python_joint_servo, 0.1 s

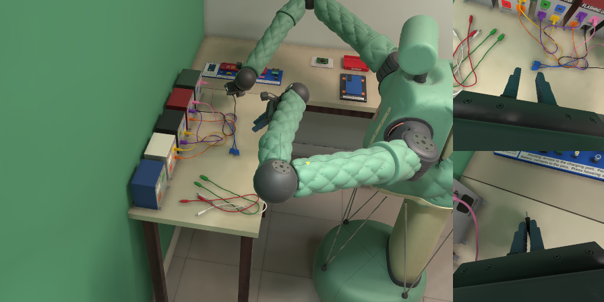R joints 110 48 -125 118 -120 91 -51, 747 -339 46, 34 -54 -77, -84 -53 0, 8. L joints 109 40 -99 140 -118 87 -79, 597 60 200, 64 -2 -77, -2 -100 1, 29. Torso joints 549. Base. Camera 492 1458 1366, 11 -72 -68, -99 -16 1
right.servo_j([1.915, 0.841, -2.176, 2.053, -2.098, 1.584, -0.883])
right.gripper.move(0.008)
left.servo_j([1.898, 0.692, -1.731, 2.444, -2.068, 1.524, -1.373])
left.gripper.move(0.029)
torso.move(0.549)
base.move(0.000, 0.000, 0.000)

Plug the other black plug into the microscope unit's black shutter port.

right.servo_j([1.907, 0.936, -2.168, 2.078, -2.251, 1.397, -1.188])
right.gripper.move(0.000)
left.servo_j([1.893, 0.690, -1.735, 2.444, -2.075, 1.524, -1.371])
torso.move(0.553)
